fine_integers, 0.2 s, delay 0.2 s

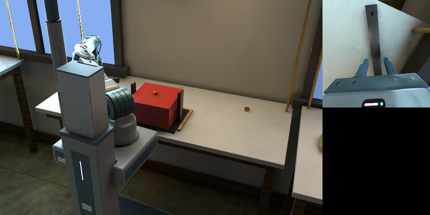R 562 495 37, 0 0 -100, 87 49 0, 46. Base. Camera -982 -721 939, 77 39 -50, 45 -89 0
56234,49461,3676,-15794,-27150,14,4627,0,0,0

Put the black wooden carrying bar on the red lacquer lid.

56217,49481,1459,-15807,-27158,3,4627,0,2,0
